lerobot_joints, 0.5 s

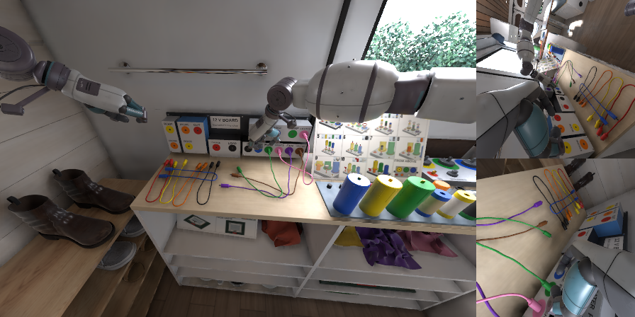R joints 141 36 -107 91 91 -57 -40, 868 -127 90, 39 -40 -83, 11 92 -38, 15, tips 24 34 134, 26 83 135, 8 55 94. L joints 133 74 -81 106 117 -56 -80, 756 335 254, 64 -6 -76, 9 100 0, 14, tips 24 -34 133, 26 -83 135, 8 -54 93. Torso joints 286. Base. Head 0 35. Camera 264 0 452, 81 0 -58, 0 -100 0
{"right_j1.pos": 140.7, "right_j2.pos": 36.5, "right_j3.pos": -107.3, "right_j4.pos": 91.3, "right_j5.pos": 91.3, "right_j6.pos": -57.0, "right_j7.pos": -40.1, "right_grip.pos": 12, "right_thumb_x.pos": 23.9, "right_thumb_y.pos": 33.7, "right_thumb_z.pos": 133.6, "right_index_x.pos": 25.7, "right_index_y.pos": 82.6, "right_index_z.pos": 135.3, "right_middle_x.pos": 8.2, "right_middle_y.pos": 54.9, "right_middle_z.pos": 93.6, "left_j1.pos": 132.7, "left_j2.pos": 74.0, "left_j3.pos": -80.5, "left_j4.pos": 105.6, "left_j5.pos": 117.2, "left_j6.pos": -56.1, "left_j7.pos": -80.1, "left_grip.pos": 12, "left_thumb_x.pos": 24.2, "left_thumb_y.pos": -34.0, "left_thumb_z.pos": 133.4, "left_index_x.pos": 25.6, "left_index_y.pos": -82.7, "left_index_z.pos": 135.4, "left_middle_x.pos": 8.1, "left_middle_y.pos": -54.3, "left_middle_z.pos": 93.1, "t1.pos": 286.2, "forward.pos": 0.0, "left.pos": 0.0, "turn_left.pos": 0.0, "pan.pos": -0.1, "tilt.pos": 35.5}

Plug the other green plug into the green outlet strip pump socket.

{"right_j1.pos": 138.4, "right_j2.pos": 37.5, "right_j3.pos": -106.0, "right_j4.pos": 93.7, "right_j5.pos": 91.5, "right_j6.pos": -52.3, "right_j7.pos": -41.4, "right_grip.pos": 12, "right_thumb_x.pos": 24.0, "right_thumb_y.pos": 33.8, "right_thumb_z.pos": 133.6, "right_index_x.pos": 25.6, "right_index_y.pos": 82.5, "right_index_z.pos": 135.3, "right_middle_x.pos": 8.2, "right_middle_y.pos": 54.7, "right_middle_z.pos": 93.3, "left_j1.pos": 132.5, "left_j2.pos": 74.0, "left_j3.pos": -80.6, "left_j4.pos": 105.7, "left_j5.pos": 117.1, "left_j6.pos": -55.9, "left_j7.pos": -80.2, "left_grip.pos": 12, "left_thumb_x.pos": 24.0, "left_thumb_y.pos": -33.9, "left_thumb_z.pos": 133.4, "left_index_x.pos": 25.7, "left_index_y.pos": -82.8, "left_index_z.pos": 135.2, "left_middle_x.pos": 8.0, "left_middle_y.pos": -54.8, "left_middle_z.pos": 92.6, "t1.pos": 288.5, "forward.pos": -0.1, "left.pos": 0.0, "turn_left.pos": 0.0, "pan.pos": -0.1, "tilt.pos": 35.5}
